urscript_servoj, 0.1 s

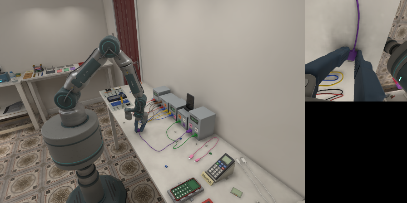R joints 24 42 123 9 27 -105, 398 -142 13, -14 14 -98, -94 28 18, 19. Torso joints 224. Base. Camera 32 -1096 776, 41 78 -47, 87 -49 -5
servoj([0.4130, 0.7246, 2.1413, 0.1555, 0.4669, -1.8290])
rq_move(200)
set_torso([0.224])
set_base([0.000, 0.000, 0.0000])

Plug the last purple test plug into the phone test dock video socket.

servoj([0.4151, 0.6836, 2.1522, 0.1537, 0.4958, -1.8279])
rq_move(209)
set_base([0.000, 0.000, 0.0001])
